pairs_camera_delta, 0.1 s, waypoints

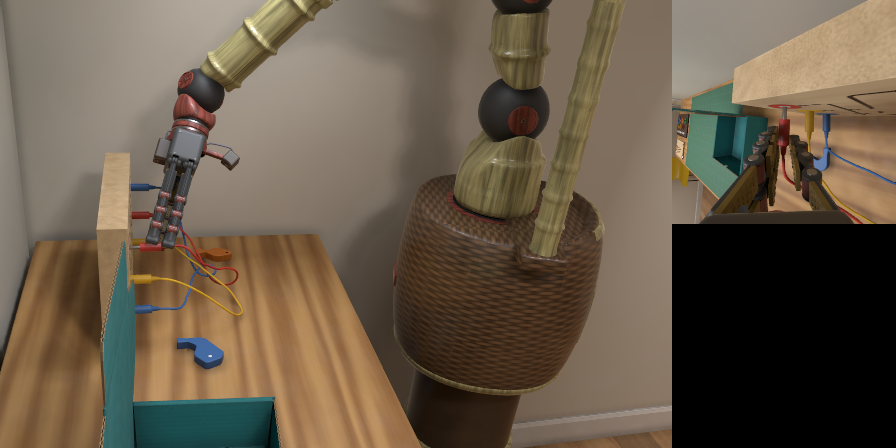R -286 21 1110, -17 92 -34, -33 27 90, 13. Camera 734, 10 -89 -44

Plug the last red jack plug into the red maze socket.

position x=-1 y=+0 z=+0 rotation rx=-0.1 ry=+0.0 rz=+0.3 grip=+7
